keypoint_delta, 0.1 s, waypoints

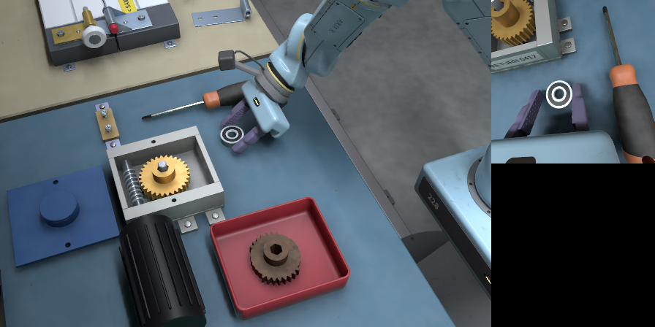R -24 681 622, -70 66 -25, -34 0 94, 48. Camera 698, 0 78 62, 100 0 0

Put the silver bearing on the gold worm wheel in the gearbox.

R500500500492500521507500480
